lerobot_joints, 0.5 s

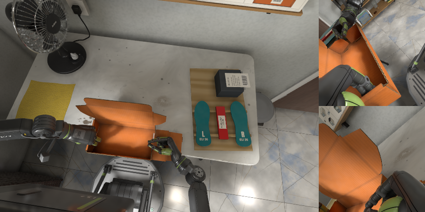R joints -30 27 -3 96 129 -49 -30, 272 -144 62, -1 99 -10, 100 1 -5, 0, tips 15 42 124, 17 54 126, 6 44 68, -10 41 61, -21 40 55. L joints 38 58 -85 122 -120 39 152, 251 119 30, 2 1 -100, -2 100 1, 6, tips 15 -34 124, 23 -55 124, 6 -55 123, -10 -43 53, -22 -42 50. Torso joints 454. Base. Camera 173 -187 809, 35 4 -94, 14 -99 1
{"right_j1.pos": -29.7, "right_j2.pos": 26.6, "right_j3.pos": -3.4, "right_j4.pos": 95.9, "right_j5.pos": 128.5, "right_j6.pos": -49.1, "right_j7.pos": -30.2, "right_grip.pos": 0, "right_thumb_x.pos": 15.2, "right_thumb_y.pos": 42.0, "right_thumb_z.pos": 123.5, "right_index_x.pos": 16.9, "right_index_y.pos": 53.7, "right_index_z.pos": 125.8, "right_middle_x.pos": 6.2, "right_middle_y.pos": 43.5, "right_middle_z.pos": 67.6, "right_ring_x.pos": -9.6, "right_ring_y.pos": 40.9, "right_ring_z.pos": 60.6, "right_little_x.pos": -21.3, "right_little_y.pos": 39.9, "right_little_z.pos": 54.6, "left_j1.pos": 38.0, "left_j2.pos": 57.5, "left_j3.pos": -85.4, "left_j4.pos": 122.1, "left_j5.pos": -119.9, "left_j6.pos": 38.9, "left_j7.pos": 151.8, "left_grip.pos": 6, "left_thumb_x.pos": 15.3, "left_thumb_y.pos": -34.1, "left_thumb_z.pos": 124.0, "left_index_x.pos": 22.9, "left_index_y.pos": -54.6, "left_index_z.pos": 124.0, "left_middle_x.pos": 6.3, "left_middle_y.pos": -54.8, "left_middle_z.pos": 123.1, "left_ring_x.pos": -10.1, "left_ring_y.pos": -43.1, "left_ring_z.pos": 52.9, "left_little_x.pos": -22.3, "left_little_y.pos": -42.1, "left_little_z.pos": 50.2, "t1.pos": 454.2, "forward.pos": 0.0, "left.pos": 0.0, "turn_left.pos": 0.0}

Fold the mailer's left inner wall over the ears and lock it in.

{"right_j1.pos": -29.8, "right_j2.pos": 26.7, "right_j3.pos": -3.5, "right_j4.pos": 96.2, "right_j5.pos": 128.4, "right_j6.pos": -48.9, "right_j7.pos": -30.1, "right_grip.pos": 0, "right_thumb_x.pos": 15.1, "right_thumb_y.pos": 45.4, "right_thumb_z.pos": 122.1, "right_index_x.pos": 17.2, "right_index_y.pos": 50.9, "right_index_z.pos": 124.9, "right_middle_x.pos": 6.2, "right_middle_y.pos": 43.5, "right_middle_z.pos": 67.5, "right_ring_x.pos": -9.8, "right_ring_y.pos": 40.9, "right_ring_z.pos": 61.2, "right_little_x.pos": -21.0, "right_little_y.pos": 39.9, "right_little_z.pos": 54.5, "left_j1.pos": 37.3, "left_j2.pos": 56.8, "left_j3.pos": -86.4, "left_j4.pos": 119.5, "left_j5.pos": -118.2, "left_j6.pos": 37.8, "left_j7.pos": 150.0, "left_grip.pos": 11, "left_thumb_x.pos": 14.9, "left_thumb_y.pos": -20.8, "left_thumb_z.pos": 125.2, "left_index_x.pos": 20.9, "left_index_y.pos": -48.7, "left_index_z.pos": 122.0, "left_middle_x.pos": 5.3, "left_middle_y.pos": -48.8, "left_middle_z.pos": 120.2, "left_ring_x.pos": -10.1, "left_ring_y.pos": -43.0, "left_ring_z.pos": 53.8, "left_little_x.pos": -21.7, "left_little_y.pos": -42.2, "left_little_z.pos": 50.5, "t1.pos": 453.6, "forward.pos": 0.0, "left.pos": -0.2, "turn_left.pos": 0.0}
